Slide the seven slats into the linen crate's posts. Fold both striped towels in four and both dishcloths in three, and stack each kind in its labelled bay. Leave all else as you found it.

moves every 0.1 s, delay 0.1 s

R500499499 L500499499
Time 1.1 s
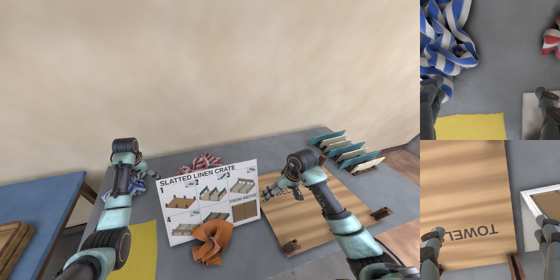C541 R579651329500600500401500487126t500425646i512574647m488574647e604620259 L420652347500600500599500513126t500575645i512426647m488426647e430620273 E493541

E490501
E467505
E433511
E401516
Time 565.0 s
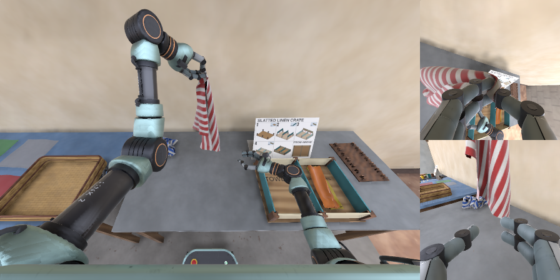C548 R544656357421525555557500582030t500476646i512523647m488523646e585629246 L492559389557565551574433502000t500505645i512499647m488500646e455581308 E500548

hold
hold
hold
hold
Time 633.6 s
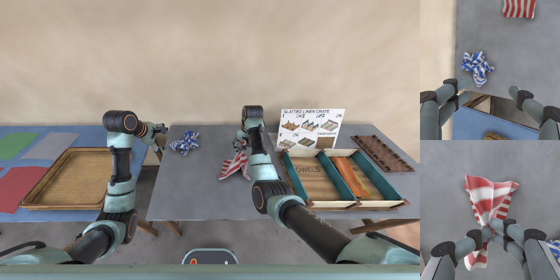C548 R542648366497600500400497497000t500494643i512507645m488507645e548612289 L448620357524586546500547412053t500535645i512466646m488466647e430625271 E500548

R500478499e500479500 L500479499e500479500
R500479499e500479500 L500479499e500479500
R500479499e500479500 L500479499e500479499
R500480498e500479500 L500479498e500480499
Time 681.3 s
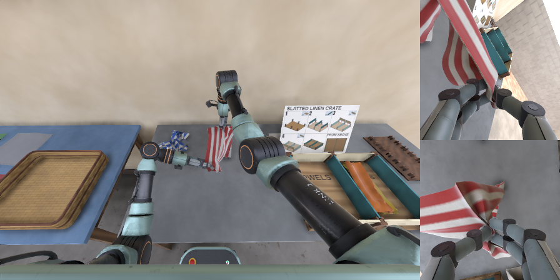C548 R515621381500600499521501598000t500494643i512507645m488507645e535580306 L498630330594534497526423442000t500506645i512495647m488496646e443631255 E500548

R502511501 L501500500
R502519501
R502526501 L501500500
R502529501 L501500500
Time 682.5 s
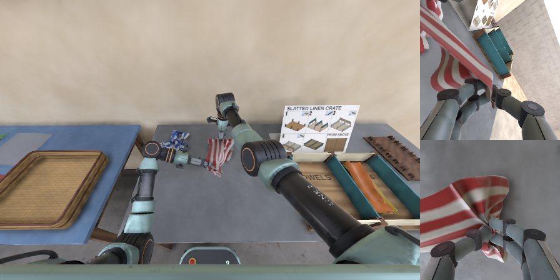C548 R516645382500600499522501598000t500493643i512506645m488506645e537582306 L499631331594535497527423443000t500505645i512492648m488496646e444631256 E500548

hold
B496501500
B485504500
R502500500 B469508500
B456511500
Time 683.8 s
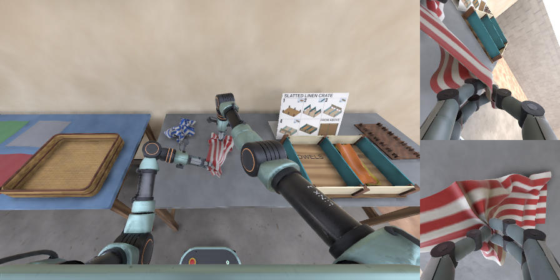C548 R516645383500600499522500598000t500493643i512506645m488506645e537583307 L499631332594534497527423442000t500505645i512492648m488496646e445631257 E500548

hold
hold
hold
hold
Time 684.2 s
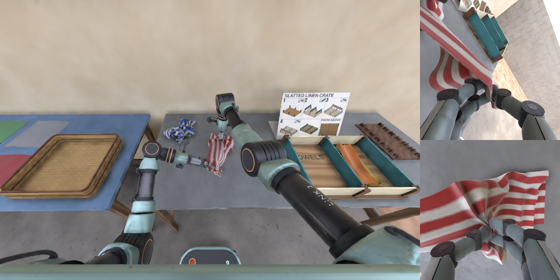C548 R516645382500600499522501598000t500493643i512506645m488506645e537583306 L499631331594535497527423443000t500505645i512492648m488496646e444631256 E500548

hold
R500499499500500500500 L500499499500500500500
hold
L500498498
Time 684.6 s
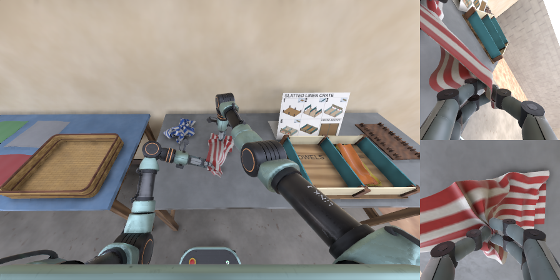C548 R516645382500600498521502598000t500493643i512506645m488506645e537583305 L499632331594535497527422443000t500505645i512492648m488496646e444631256 E500548

hold
hold
hold
hold
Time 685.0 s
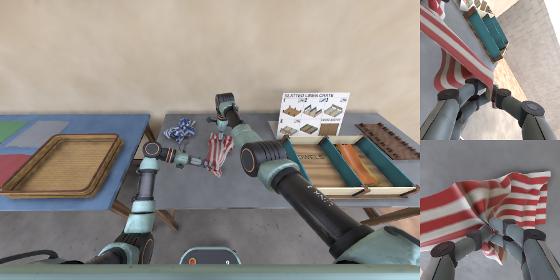C548 R516645381500600498521502598000t500493643i512506645m488506645e537583306 L499632331594535497527422443000t500505645i512492648m488496646e444631256 E500548

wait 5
Rm500482491
Rt500512493i500492495m500492495
Rt500492500i500509500m500509500
Rt500477503i500522502m500522502
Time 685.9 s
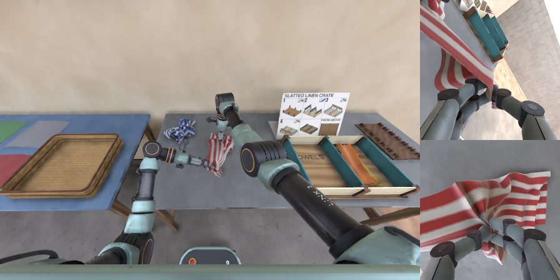C548 R516645381500600498521502598000t500493643i512507645m488507645e537583306 L499632331594535497527422443000t500505645i512493648m488496646e444631256 E500548

Rt500476503i500523502m500524502
Rm500517501
Rt500493500i500507500m500507500
Ri500502500
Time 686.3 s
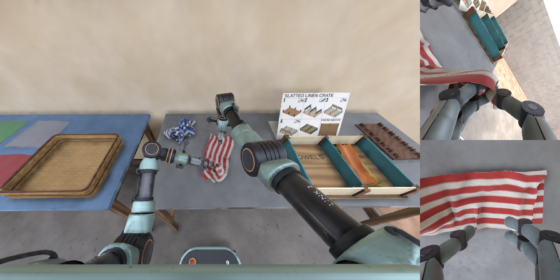C548 R516645382500600499522501598044t500469645i512529647m488530647e537583306 L499631331594535497527422443000t500505645i512495647m488496646e444631256 E500548

hold
hold
hold
hold
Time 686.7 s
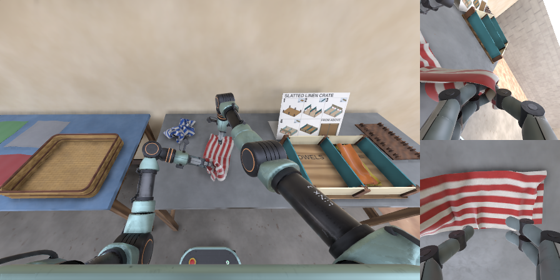C548 R516645382500600499522501598045t500468645i512530647m488530647e537583306 L499631331594535497527423443000t500505645i512495647m488496646e444631256 E500548

hold
hold
hold
hold
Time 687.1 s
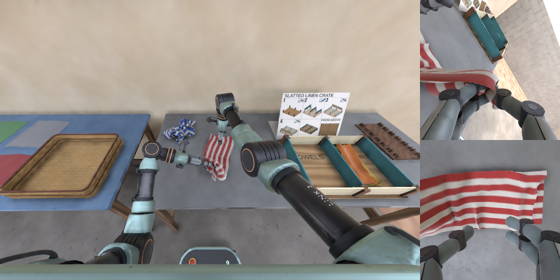C548 R516645382500600499522501598045t500468645i512530647m488530647e537583306 L499631331594535497527423443000t500505645i512495647m488496646e444631256 E500548

hold
hold
hold
hold
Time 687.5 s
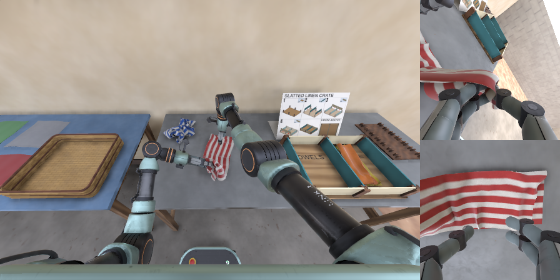C548 R516645382500600499522501598045t500468645i512530647m488530647e537583306 L499631331594535497527423443000t500505645i512495647m488496646e444631256 E500548

hold
hold
hold
hold
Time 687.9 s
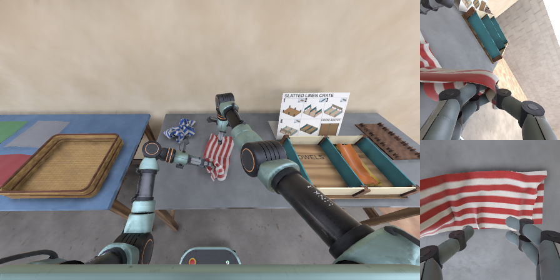C548 R516645382500600499522501598045t500468645i512530647m488530647e537583306 L499631331594535497527423443000t500505645i512495647m488496646e444631256 E500548

hold
hold
hold
hold
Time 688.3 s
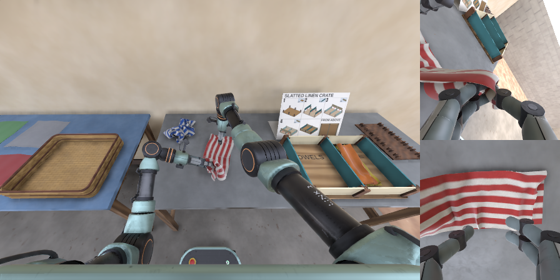C548 R516645382500600499522501598045t500468645i512530647m488530647e537583306 L499631331594535497527423443000t500505645i512495647m488496646e444631256 E500548

hold
B501498501
B502493507
B504485515
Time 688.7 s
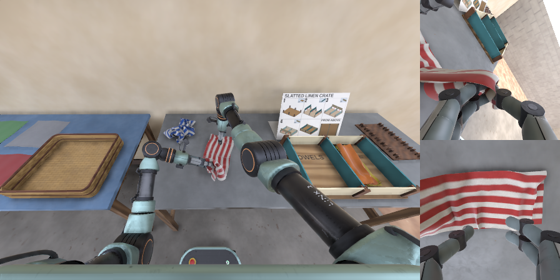C548 R516645382500600499522501598045t500468645i512530647m488530647e537583306 L499631331594535497527423443000t500505645i512495647m488496646e444631256 E500548

B506476523
B508468530
B510460538
B512453544
